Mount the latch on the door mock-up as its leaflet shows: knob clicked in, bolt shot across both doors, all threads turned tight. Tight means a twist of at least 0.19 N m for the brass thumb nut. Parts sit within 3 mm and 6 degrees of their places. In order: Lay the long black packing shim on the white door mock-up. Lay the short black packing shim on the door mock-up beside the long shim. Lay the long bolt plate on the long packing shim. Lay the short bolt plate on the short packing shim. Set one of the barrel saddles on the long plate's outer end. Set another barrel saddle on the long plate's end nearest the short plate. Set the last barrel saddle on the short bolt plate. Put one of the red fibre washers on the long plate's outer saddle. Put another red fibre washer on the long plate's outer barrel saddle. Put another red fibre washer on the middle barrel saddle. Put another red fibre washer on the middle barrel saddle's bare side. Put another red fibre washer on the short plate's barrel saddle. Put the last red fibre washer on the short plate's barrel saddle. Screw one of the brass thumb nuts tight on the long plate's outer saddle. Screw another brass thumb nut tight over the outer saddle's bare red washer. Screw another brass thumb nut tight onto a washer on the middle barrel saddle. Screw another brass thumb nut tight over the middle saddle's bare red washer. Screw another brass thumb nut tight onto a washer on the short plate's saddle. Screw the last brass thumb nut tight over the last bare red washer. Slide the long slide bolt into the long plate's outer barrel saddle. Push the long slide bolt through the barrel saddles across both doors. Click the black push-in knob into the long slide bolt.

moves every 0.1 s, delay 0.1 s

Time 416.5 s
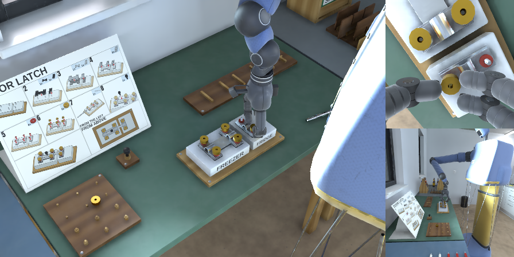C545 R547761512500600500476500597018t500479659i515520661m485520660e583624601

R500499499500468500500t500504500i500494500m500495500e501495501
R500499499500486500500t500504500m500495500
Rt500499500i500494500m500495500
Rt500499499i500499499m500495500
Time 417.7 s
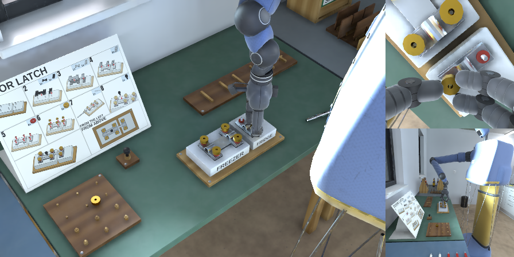C545 R547761512500600499525501597011t500481659i515516661m485515661e585625601

R501499499501550500500
R501499499500550499500
R501499499500550499500e508506501
R502499499500550500500
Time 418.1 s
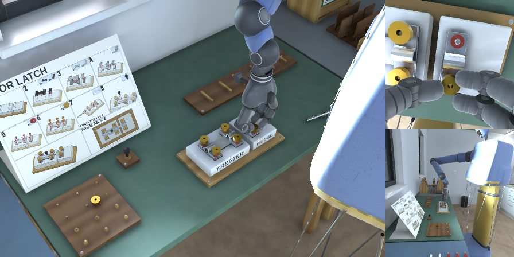C545 R546761512500600499583500556011t500481659i515516661m485515661e587627601

R502499499500550500500e507504500
R502500499500550499500
R502500498500549499500
R502499498500549499500e507504501
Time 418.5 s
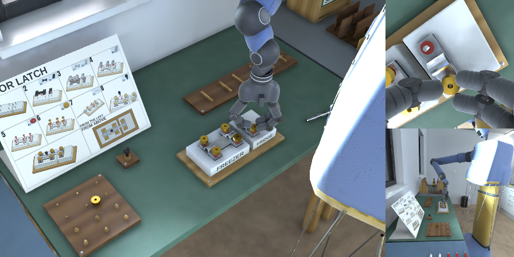C545 R546761513500600500599500486011t500481660i515515661m485514661e589630601

R502499498500550500500
R502500498500550499500e506503501
R502500498500550499500
R502500498500550499500
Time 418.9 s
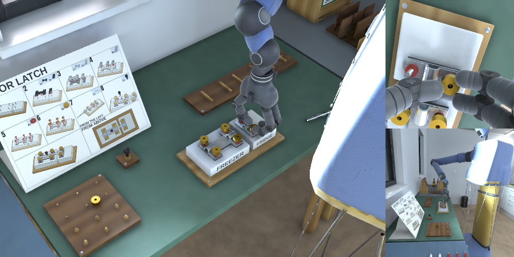C545 R546761513500600500564500424011t500481660i515515661m485514661e589631601

R502500498500550500500e509506501
R502500498500550500500
R502500498499550500500m500484489e508503500
R502500498499550500500
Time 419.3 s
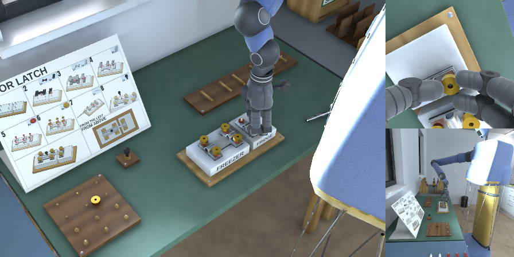C545 R546761513500600500497500400011t500481660i515515661m485514661e591633601

R501500498499550500500
R501500497500550499500e507504502
R501499498500550500500
R501499498500538500500
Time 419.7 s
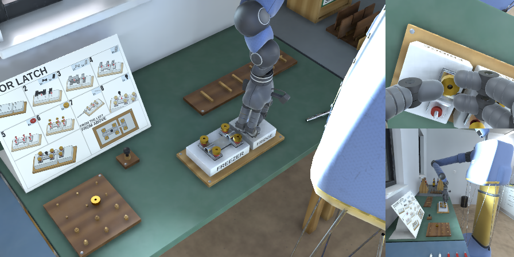C545 R547761513500600500432500427011t500481660i515514661m485515661e592635601

R501499498500519500500
hold
hold
Rt500518488i500486492m500484490
Rt500509495i500493497m500492496
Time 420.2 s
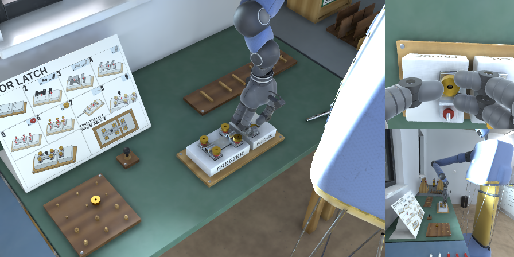C545 R547761512500600500421500439011t500481660i515514661m485515661e593636601

Rt500499500i500500501m500500501
Rt500498500i500502500m500502500
Rt500497500i500504500m500503500
Rt500496500i500505500m500505500
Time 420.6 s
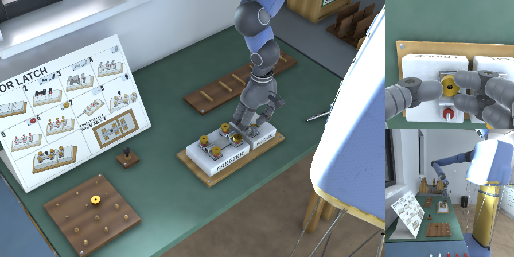C545 R547762512500600500421500439013t500480660i515515661m485517661e593636601

Ri500506500m500505500
Rt500498499i500504499m500503499
Rt500500499
R499497499t500499499i500503499m500502499
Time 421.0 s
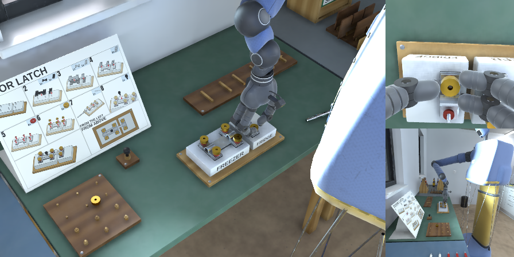C545 R547762512500600500420500439021t500477659i515520660m485521660e593636601

R498491498500499500500t500498500
R494485495500498500500m500502500e494490501
R480484488500494500500t500499500e476490497
R465486481500488500500e459493490
